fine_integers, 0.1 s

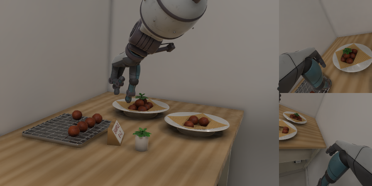R 505 63 141, 0 0 -100, 100 0 0, 119, tips 21 -14 152, 30 130 154, 6 130 155. L 756 628 110, 15 -1 -99, -98 -11 -15, 30, tips 21 -23 153, 22 -93 155, 9 -54 93. Base. Camera -319 1208 384, 84 -50 -22, -50 -86 6
50470,6302,14126,22214,22202,5,11900,2128,-1355,15192,2995,12956,15361,574,13024,15452,75642,62798,11039,-22636,20359,-1806,3013,2120,-2298,15311,2150,-9291,15494,881,-5412,9258,0,0,0

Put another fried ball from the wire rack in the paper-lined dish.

50461,6315,14131,22220,22213,0,11900,2125,-1353,15192,2996,12954,15362,572,13023,15453,78059,67990,10728,-23615,19623,-1177,3027,2133,-2345,15314,2185,-9256,15492,800,-5430,9240,1,-4,-1
